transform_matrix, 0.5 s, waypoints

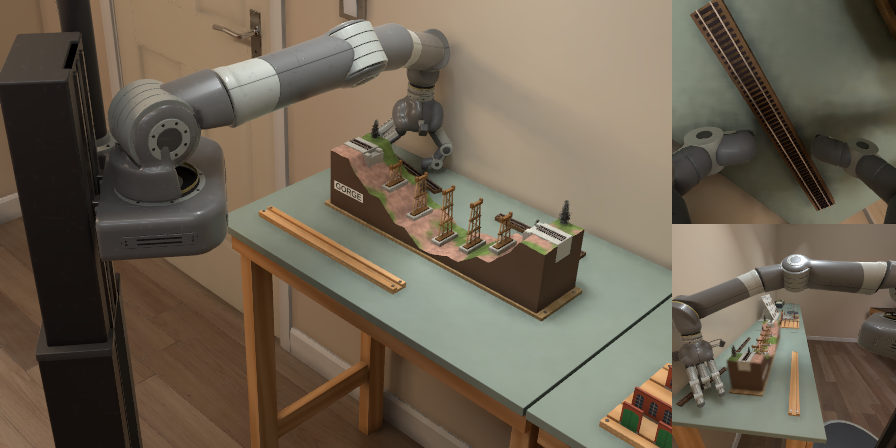R 586 502 16, -7 1 -100, -99 12 7, 41, tips 0 -33 157, 30 125 156, 0 31 160, -30 125 157. Base. Camera 170 -1390 1048, 11 84 -52, 99 -12 1
matrix: -0.123 -0.990 -0.068 0.586 -0.992 0.123 0.009 0.502 0.000 0.068 -0.998 0.016; gripper: 0.041; thumb: 0.000 -0.033 0.157; index: 0.030 0.125 0.156; middle: 0.000 0.031 0.160; ring: -0.030 0.125 0.157
base: 0.000 0.000 0.000

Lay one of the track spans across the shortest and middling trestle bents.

matrix: -0.124 -0.990 -0.065 0.587 -0.992 0.123 0.009 0.502 -0.001 0.066 -0.998 0.008; gripper: 0.032; thumb: 0.000 -0.027 0.157; middle: 0.000 0.026 0.160
